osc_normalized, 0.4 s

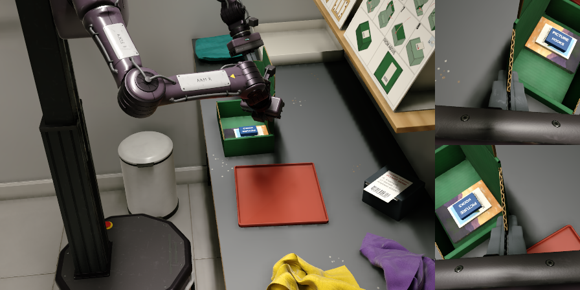R 522 -173 953, 30 55 -78, 87 -49 -1, 2. L 523 110 954, 29 -56 -78, -89 -46 1, 2. Base. Camera 276 -1600 1870, 5 82 -57, 100 -9 -4

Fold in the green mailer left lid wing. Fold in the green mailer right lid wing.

[-0.068, 0.049, -0.004, 0.001, -0.030, -0.448, 0.99, -0.072, -0.047, -0.001, 0.000, -0.028, 0.470, 1.00, 0.000, 0.000, 0.000]
